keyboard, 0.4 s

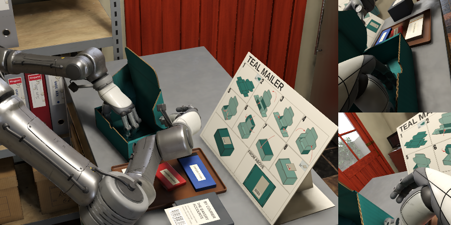R 4 871 1296, -48 41 77, 85 0 53, 40, tips 14 25 134, 24 81 135, 6 81 135, -11 82 132. L -158 986 1381, 1 100 0, -83 0 56, 48, tips 13 -18 134, 25 -82 136, 7 -83 135, -12 -84 131. Base. Camera 1864, 0 55 83, 100 0 0

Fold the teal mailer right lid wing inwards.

R> a13 w6 z9 thumb 0 -4 1 L> x1 index 0 -1 0
